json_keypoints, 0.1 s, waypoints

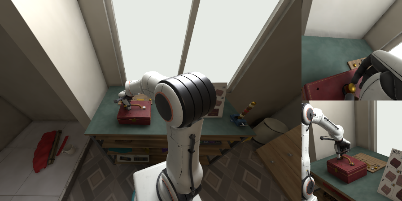R 630 150 110, 0 0 -100, 94 33 0, 14, tips 25 41 155, 24 91 157, 9 62 105, -14 57 94, -30 56 85. Base. Camera 21 132 709, 70 -22 -68, -30 -95 0
{"arm": {"points": [629.3, 150.6, 230.0, 613.5, 144.4, 110.0, 645.6, 155.8, 110.0], "thumb": [24.7, 41.4, 154.5], "index": [24.3, 91.5, 157.0], "middle": [9.3, 62.1, 105.4], "ring": [-13.9, 57.0, 93.6], "little": [-30.4, 55.7, 84.8]}, "base": [0.0, 0.0, 0.000]}

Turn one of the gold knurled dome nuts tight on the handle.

{"arm": {"points": [628.5, 151.7, 229.4, 612.7, 145.8, 109.3, 645.2, 156.6, 109.4], "thumb": [24.7, 41.3, 154.5], "index": [25.0, 91.4, 156.9], "middle": [9.3, 61.8, 105.0], "ring": [-13.9, 57.0, 93.3], "little": [-30.2, 55.3, 84.5]}}
